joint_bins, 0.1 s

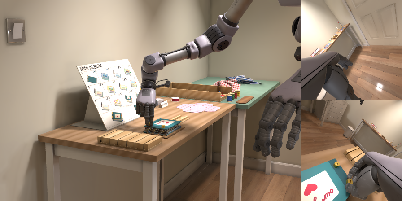R joints -1 40 70 82 -64 -84, 374 -473 48, 2 3 -100, 56 83 3, 8, tips 15 35 123, 22 59 125, 5 56 125, -11 40 63, -27 38 57. L joints 22 23 85 23 -71 -2, 593 425 239, 0 0 -100, -100 0 0, 96, tips 15 12 123, 26 -105 124, 5 -106 125, -16 -106 122, -40 -102 103. Torso joints 770. Base. Camera 1124 891 439, -47 -86 -19, -88 48 1

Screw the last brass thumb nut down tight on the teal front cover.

114 125 145 101 155 176 0 128 128 128 128 128 128 128 128 128 128 128 128 128 128 127 128 128 128 128 128 128 255 128 128 128 128 128 128 128 128 128 128 128 128 128 128 128 128 128 128 128
